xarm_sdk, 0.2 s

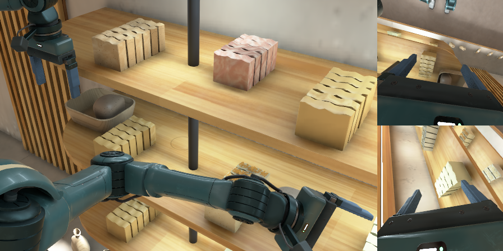R 450 -590 1093, 50 -73 -46, -52 17 -84, 99. L 406 96 1222, 0 0 -100, 0 100 0, 110. Camera -114 -639 1653, 69 48 -54, 57 -82 0
right.set_servo_cartesian([449.8, -590.3, 1093.4, -118.8, -17.0, -136.2])
right.set_gripper_position(765)
left.set_servo_cartesian([405.6, 95.7, 1222.2, -179.9, 0.0, -179.9])
left.set_gripper_position(850)

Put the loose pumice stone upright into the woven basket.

right.set_servo_cartesian([487.4, -566.4, 1064.5, -129.0, -27.8, -121.8])
left.set_servo_cartesian([405.6, 95.7, 1222.1, -179.9, 0.0, -179.9])
